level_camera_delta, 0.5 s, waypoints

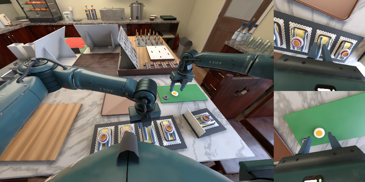R 246 416 430, 0 100 0, 100 0 8, 56. L 28 406 194, 1 100 -1, 98 -1 17, 19. Base. Camera 471, 0 71 71, 100 0 0

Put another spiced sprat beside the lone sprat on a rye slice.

R501499500500499500500 L504500498500504499495 B500500500
